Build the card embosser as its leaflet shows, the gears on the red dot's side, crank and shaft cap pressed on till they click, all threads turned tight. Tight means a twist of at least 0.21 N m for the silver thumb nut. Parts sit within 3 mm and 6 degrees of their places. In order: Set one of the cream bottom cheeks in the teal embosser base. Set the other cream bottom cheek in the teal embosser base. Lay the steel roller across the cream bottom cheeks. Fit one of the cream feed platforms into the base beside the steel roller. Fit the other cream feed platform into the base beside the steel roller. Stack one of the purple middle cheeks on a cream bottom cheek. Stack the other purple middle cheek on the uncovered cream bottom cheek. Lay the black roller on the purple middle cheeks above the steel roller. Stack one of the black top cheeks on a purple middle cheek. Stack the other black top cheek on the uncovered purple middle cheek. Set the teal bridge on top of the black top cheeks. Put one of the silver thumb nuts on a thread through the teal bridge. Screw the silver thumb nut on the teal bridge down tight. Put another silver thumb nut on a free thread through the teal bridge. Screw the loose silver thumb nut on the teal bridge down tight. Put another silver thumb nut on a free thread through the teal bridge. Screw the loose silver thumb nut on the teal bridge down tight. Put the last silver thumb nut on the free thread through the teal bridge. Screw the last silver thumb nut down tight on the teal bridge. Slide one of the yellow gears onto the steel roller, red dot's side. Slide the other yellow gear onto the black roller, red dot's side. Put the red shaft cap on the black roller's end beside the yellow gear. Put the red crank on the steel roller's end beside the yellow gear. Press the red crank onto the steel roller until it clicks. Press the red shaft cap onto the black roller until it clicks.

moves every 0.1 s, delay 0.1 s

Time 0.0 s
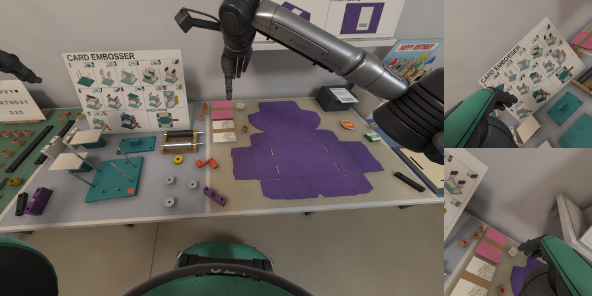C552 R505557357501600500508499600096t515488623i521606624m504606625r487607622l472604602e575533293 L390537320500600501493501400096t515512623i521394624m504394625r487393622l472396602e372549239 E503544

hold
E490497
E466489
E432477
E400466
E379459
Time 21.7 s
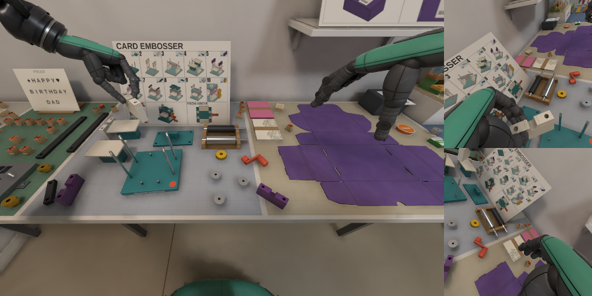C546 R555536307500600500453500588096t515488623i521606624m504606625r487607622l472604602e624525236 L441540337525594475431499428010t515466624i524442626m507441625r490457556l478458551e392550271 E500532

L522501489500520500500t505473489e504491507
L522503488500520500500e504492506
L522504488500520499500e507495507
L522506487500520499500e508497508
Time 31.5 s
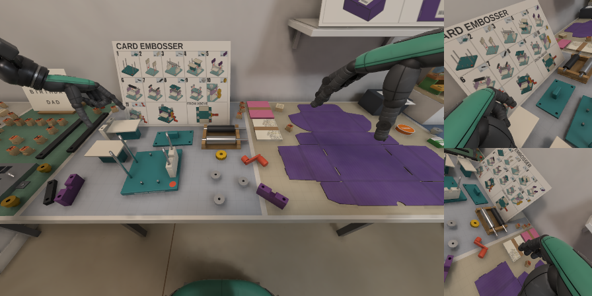C546 R555536307500600500453500588096t515488623i521606624m504606625r487607622l472604602e624525236 L408561349536592482456500410064t515507624i515400625m506456574r490460566l478461560e380543258 E500532

L467513517500481499500
L468515519500481499500
L472515519500483500500
L476513518500485500500e503499505
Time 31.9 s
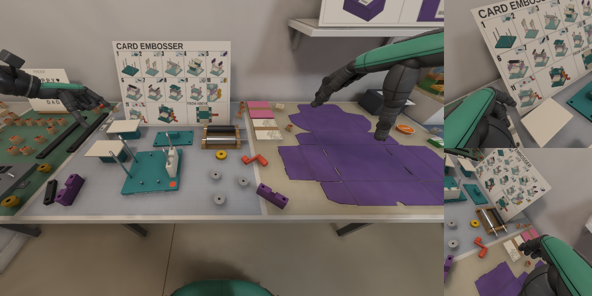C546 R555536307500600500453500588096t515488623i521606624m504606625r487607622l472604602e624525236 L395567357542591492481500402064t515507624i515400625m506456574r490460566l478461560e379544256 E500532

L484508514500490500500e503498505
L492503507500495500500
hold
hold
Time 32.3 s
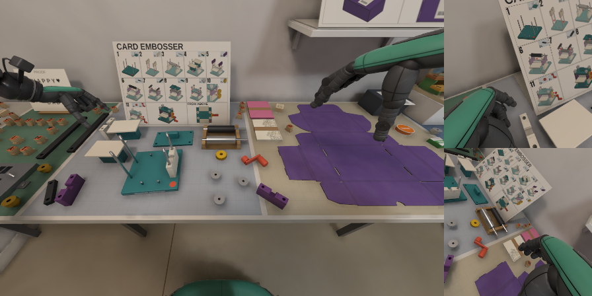C546 R555536307500600500453500588096t515488623i521606624m504606625r487607622l472604602e624525236 L389570362543590497493500400064t515507624i515400625m506456574r490460566l478461560e380544259 E500532

hold
hold
L505508500
L509516501500501500500
L509521500
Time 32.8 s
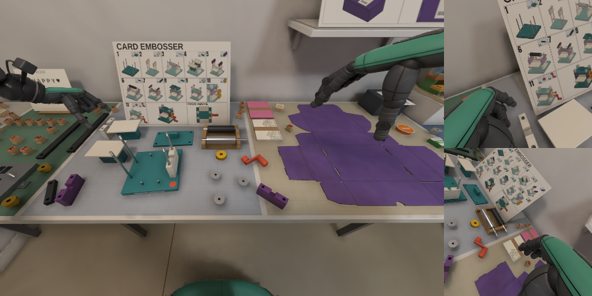C546 R555536307500600500453500588096t515488623i521606624m504606625r487607622l472604602e624525236 L390573362542591497493500400064t515507624i515400625m506456574r490460566l478461560e380544258 E500532

L505520500
L502513499
hold
hold
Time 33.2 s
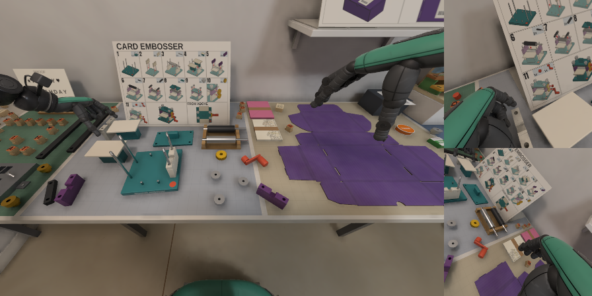C546 R555536307500600500453500588096t515488623i521606624m504606625r487607622l472604602e624525236 L392579362542590497492500400064t515507624i515400625m506456574r490460566l478461560e381547257 E500532

hold
L500500500t500494500i500506500
hold
Lt500494500i500505500
Lt500495500i500505500
Lt500494500i500506500
Lt500494500
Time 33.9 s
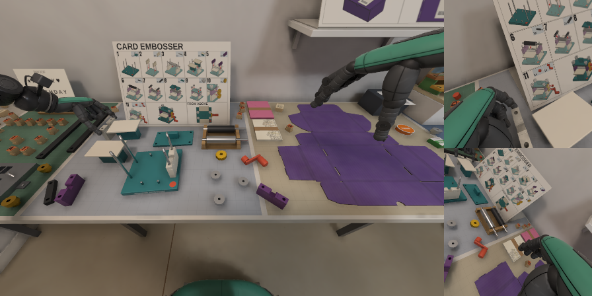C546 R555536307500600500453500588096t515488623i521606624m504606625r487607622l472604602e624525236 L392579362542591497493500400053t515500624i515407625m506456574r490460566l478461560e380547257 E500532

Lt500499500i500501500
Lt500491501i500509501m500500499r500500499l501500499
Lt501482500i501519500m500500497r500500497l501500497
Lt501475499i502525499
Lm500500497r500500497l501499497
Lt501475498i502525498m500500497r500500497l501499497
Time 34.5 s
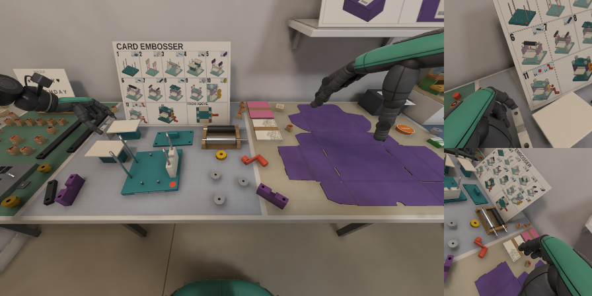C546 R555536307500600500453500588096t515488623i521606624m504606625r487607622l472604602e624525236 L392579362542591497493500400048t515496625i515411626m506456572r490460563l479461557e381547257 E500532

Lm500500497
Lm500500497r500500497l500500498
Lm500500497r500499497l500500498
L500492500
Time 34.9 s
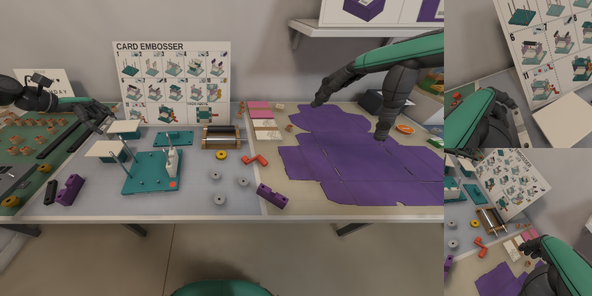C546 R555536307500600500453500588096t515488623i521606624m504606625r487607622l472604602e624525236 L392579362542591497493500400047t515496624i515411626m506456568r490460560l479460554e381547257 E500532

L500480500m500500497r500499498l500499498
L502466496501499501500
L506456490501498501500
L512455481501497501500m500499498r500499499l500499499
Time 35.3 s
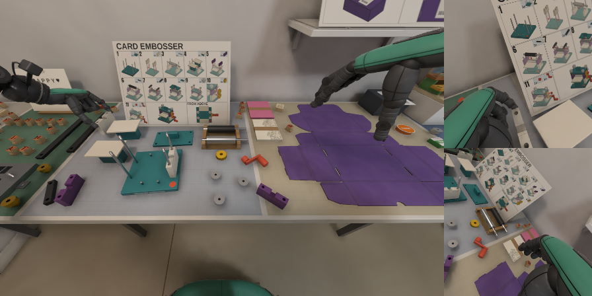C546 R555536307500600500453500588096t515488623i521606624m504606625r487607622l472604602e624525235 L393570361542591498493500400047t515496624i515411626m506456565r490459558l478459552e380545257 E500532

L521462472501496500500
L528472465500496500500
L531478462499497500500t502475498r499499499
L532481461499497499500
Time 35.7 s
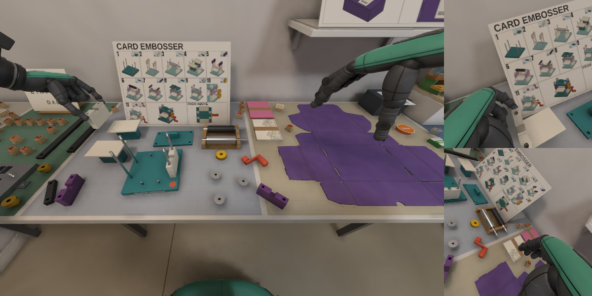C546 R555536307500600500453500588096t515488623i521606624m504606625r487607622l472604602e624525236 L400557351541591501499502400048t515496624i515411626m506455563r490458557l478459551e374539246 E500532

L533482460500497499500
L533482460499497499500
L534482460499497499500
L534483462499497499500
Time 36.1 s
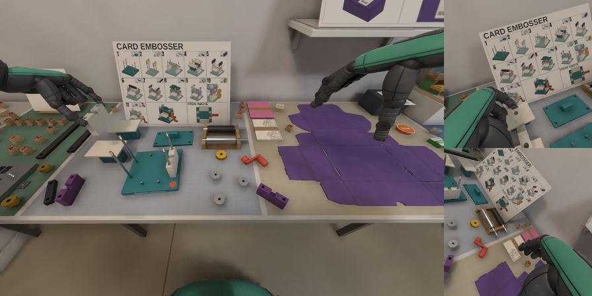C546 R555536307500600500453500588096t515488623i521606624m504606625r487607622l472604602e624525236 L415549333541591502504501400048t515496624i515411626m506455563r490458556l478458551e369529231 E500532

L534485463500497499500e500483474
L531489468500497499500e501488480
L526493475500498499500
L518497484
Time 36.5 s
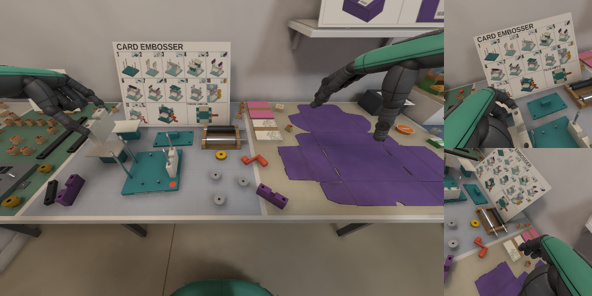C546 R555536307500600500453500588096t515488623i521606624m504606625r487607622l472604602e624525236 L428544318541591505509501400048t515496624i515411626m506455563r490458556l478458551e369522220 E500532

L509499493
hold
hold
hold
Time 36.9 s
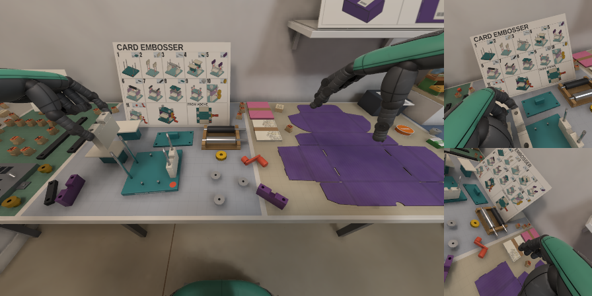C546 R555536307500600500453500588096t515488623i521606624m504606625r487607622l472604602e624525236 L432543315542591504509501400048t515496624i515411626m506455563r490458556l478458551e369520218 E500532

hold
hold
L500502500
L501504500
L501505500
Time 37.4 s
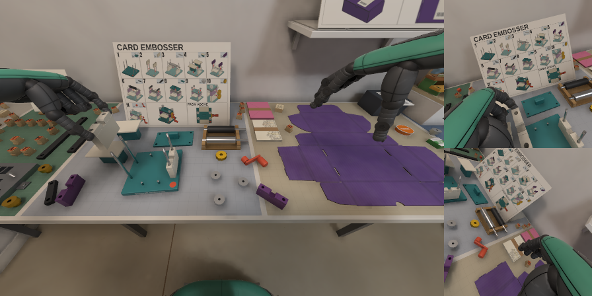C546 R555536307500600500453500588096t515488623i521606624m504606625r487607622l472604602e624525236 L432544316542591504509501400048t515496624i515411626m506455563r490458556l478458551e369520218 E500532

L501505500500500501500
L501505500
L501504500
L500504500t503476498i501524498r500499500
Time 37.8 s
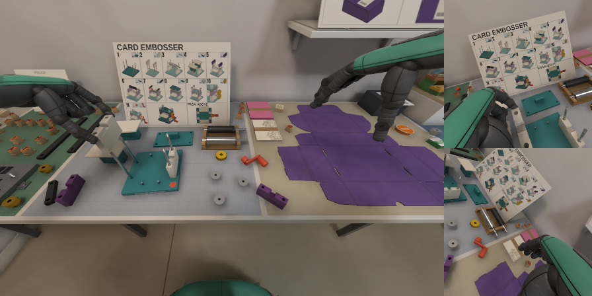C546 R555536307500600500453500588096t515488623i521606624m504606625r487607622l472604602e624525236 L432546316541591504509501400048t515496624i515411626m506455563r490458556l478458551e369520219 E500532

L500504500
L500504500
L500503500
L500504500
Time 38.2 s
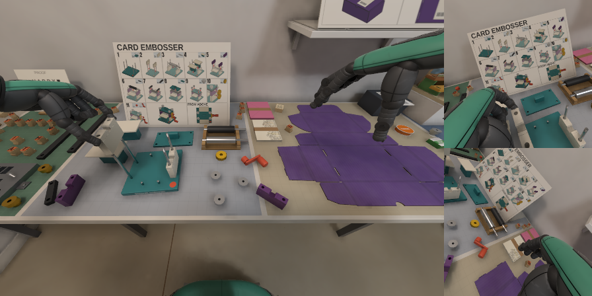C546 R555536307500600500453500588096t515488623i521606624m504606625r487607622l472604602e624525236 L432548316541591504509501400048t517496624i515411625m506455563r490457556l478458551e369520218 E500532

L500505499t500475498
L500505499
L500505500
L500505500
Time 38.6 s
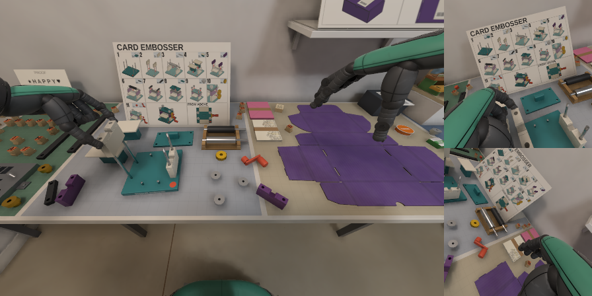C546 R555536307500600500453500588096t515488623i521606624m504606625r487607622l472604602e624525236 L432550316541591504509501400048t516496624i515411625m506455563r490457556l478458551e369520217 E500532

L500505500
L500499500
L500497500
Lt499476498i502525498
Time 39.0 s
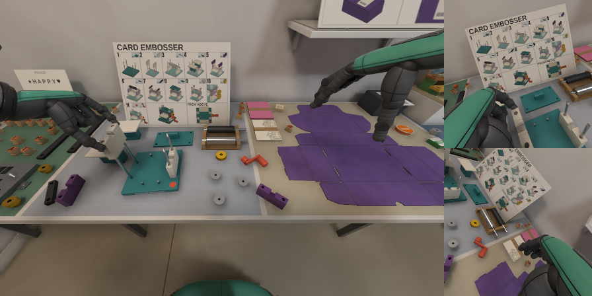C546 R555536307500600500453500588096t515488623i521606624m504606625r487607622l472604602e624525236 L432551316541591504509501400048t516496624i515411625m506455563r490457556l478458551e369520217 E500532

hold
hold
hold
L500510500
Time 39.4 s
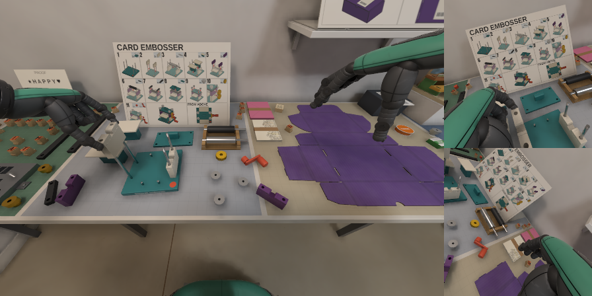C546 R555536307500600500453500588096t515488623i521606624m504606625r487607622l472604602e624525236 L432551316541591504509501400048t514496624i515411625m506455563r490457556l478458551e369520217 E500532

L500521500
L500528500
L500528500
L500528500
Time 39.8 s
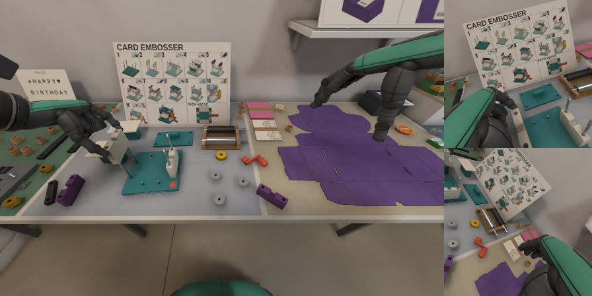C546 R555536307500600500453500588096t515488623i521606624m504606625r487607622l472604602e624525236 L432556316541591504509501400048t514496624i515411625m506455563r490457556l478458551e369519217 E500532

L500528500t502475499
L500528500
L500527500
L500521500
